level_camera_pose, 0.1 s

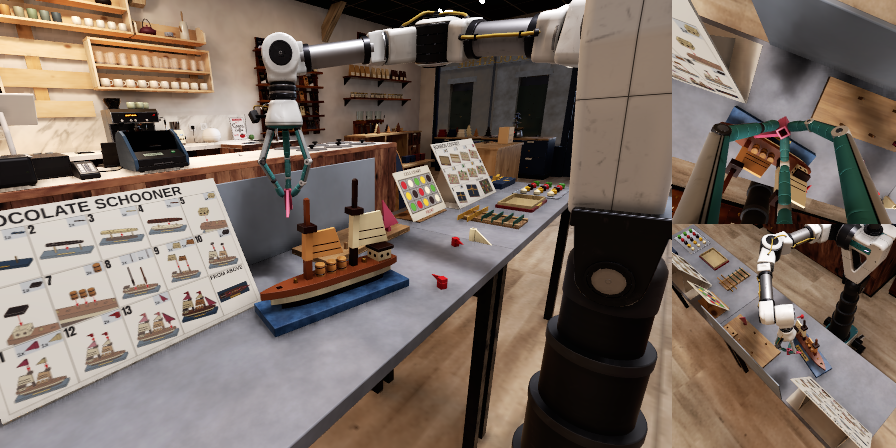R -119 161 782, -2 100 -1, 81 3 59, 14, tips 0 -15 199, 9 7 198, -11 8 199. Base. Camera 386, -1 30 95, 100 3 0
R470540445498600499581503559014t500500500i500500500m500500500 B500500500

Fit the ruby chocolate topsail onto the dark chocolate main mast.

R476534443498600498549503587000t500510497i490494496m511492496
